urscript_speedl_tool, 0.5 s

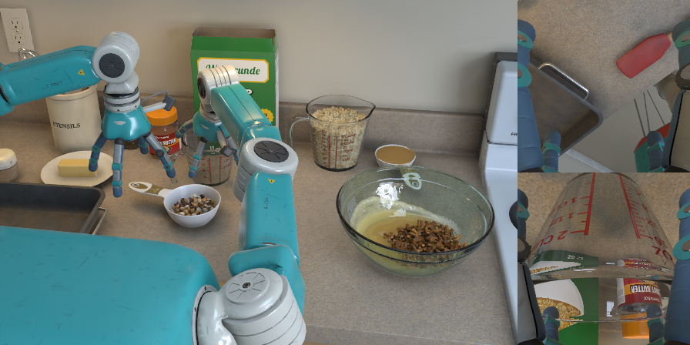R -124 736 1285, -17 90 40, -89 -31 33, 126, tips 0 -78 121, 78 0 122, 0 75 123, -77 0 122. L -240 627 1026, 0 100 0, 99 0 -17, 126, tips 0 73 123, 73 0 123, 0 -73 123, -73 0 123. Camera 811, -1 53 85, 100 2 0

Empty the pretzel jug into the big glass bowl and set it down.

speedl(in_tool([0.008, -0.007, -0.110, 0.00, 0.00, 0.00]), a=5) # right
rq_move(0) # right
set_thumb([0.000, 0.006, 0.003]) # right
set_index([-0.005, 0.000, 0.000]) # right
set_middle([0.000, 0.000, 0.000]) # right
set_ring([0.002, 0.000, 0.000]) # right
speedl(in_tool([0.000, 0.000, 0.000, 0.00, 0.00, 0.00]), a=5) # left
rq_move(0) # left
set_thumb([0.000, 0.000, 0.000]) # left
set_index([0.000, 0.000, 0.000]) # left
set_middle([0.000, 0.000, 0.000]) # left
set_ring([0.000, 0.000, 0.000]) # left
